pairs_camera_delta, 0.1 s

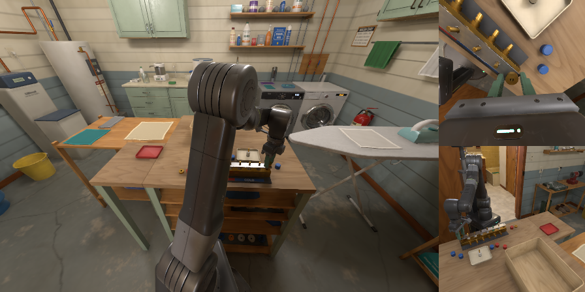R 234 78 689, 0 81 58, 70 -42 58, 35. Base. Camera 1415, 0 -81 -58

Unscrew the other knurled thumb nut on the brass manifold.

position x=+0 y=+0 z=+0 rotation rx=-0.1 ry=+9.8 rz=+7.1 grip=-35 | base forward=+0 left=+0 turn_left=+0.0
